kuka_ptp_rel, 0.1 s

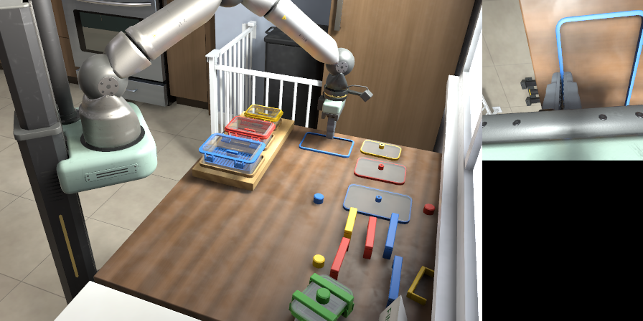R joints -5 55 -23 78 24 52 19, 653 -96 14, -1 0 -100, -69 -73 1, 3. Torso joints 496. Base. Camera -36 -1087 686, 31 78 -55, 93 -37 1

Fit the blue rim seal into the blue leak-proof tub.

PTP_REL {A1 -0.10, A2 -0.61, A3 -0.13, A4 0.24, A5 -0.17, A6 0.34, A7 0.06}
GRIP(0.1)
